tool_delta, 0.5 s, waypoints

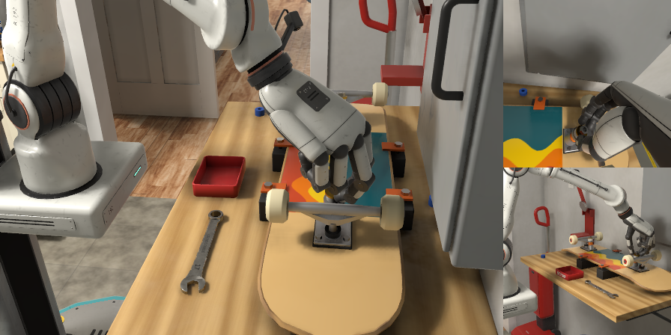R 106 432 698, 8 98 19, 78 5 -63, 20, tips 21 46 177, 34 86 178, 9 87 178, -14 57 93, -31 56 83. Base. Camera 573, -2 50 87, 100 4 0

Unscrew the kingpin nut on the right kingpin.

R501501499499497535499t500500500i500500500m500500500r500500500l501499502 B500500500
